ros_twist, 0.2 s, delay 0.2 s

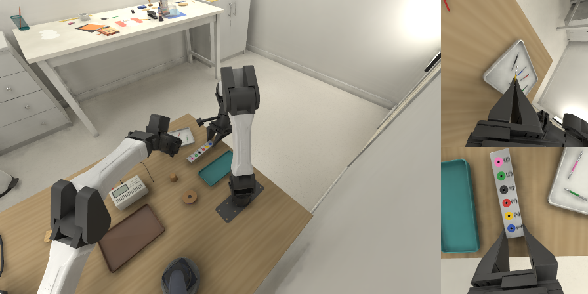R 331 -384 819, -6 39 -92, 99 11 -2, 32. L 462 -231 845, 40 -50 -77, 27 -74 62, 2. Camera -103 -52 1441, 48 -43 -77, -67 -74 0

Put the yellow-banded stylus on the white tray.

right_twist: {linear: {x: 0.000, y: 0.000, z: 0.000}, angular: {x: 0.00, y: 0.00, z: 0.00}}
right_gripper: {position: 0.022}
left_twist: {linear: {x: 0.012, y: 0.003, z: -0.013}, angular: {x: -0.01, y: -0.04, z: 0.01}}
left_gripper: {position: 0.000}
